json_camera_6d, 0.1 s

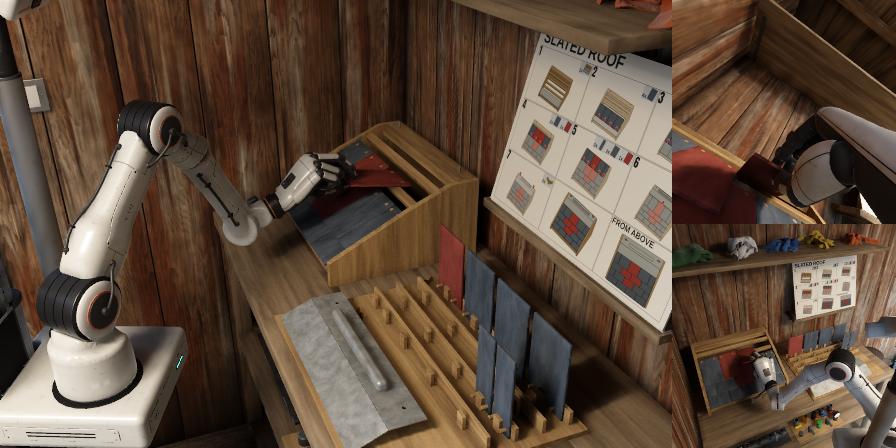R 30 -118 1826, 90 4 44, 22 -90 -37, 0, tips 22 54 176, 34 75 178, 10 76 177, -14 61 79, -31 59 72. Base. Camera 928, -4 -89 -46
{"arm": {"position": [0.030, -0.118, 1.826], "rotation": [-0.378, -0.429, 0.821, 0.221, -0.902, -0.370], "gripper": 0.000, "thumb": [0.022, 0.054, 0.176], "index": [0.034, 0.075, 0.178], "middle": [0.010, 0.076, 0.177], "ring": [-0.014, 0.061, 0.079], "little": [-0.031, 0.059, 0.072]}, "base": [0.000, 0.000, 0.000]}

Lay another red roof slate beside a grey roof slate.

{"arm": {"position": [0.026, -0.101, 1.833], "rotation": [-0.360, -0.432, 0.827, 0.269, -0.897, -0.351], "gripper": 0.000, "thumb": [0.024, 0.079, 0.167], "index": [0.031, 0.063, 0.173], "middle": [0.008, 0.062, 0.170], "ring": [-0.015, 0.061, 0.079], "little": [-0.031, 0.059, 0.072]}, "base": [0.000, 0.000, 0.000]}
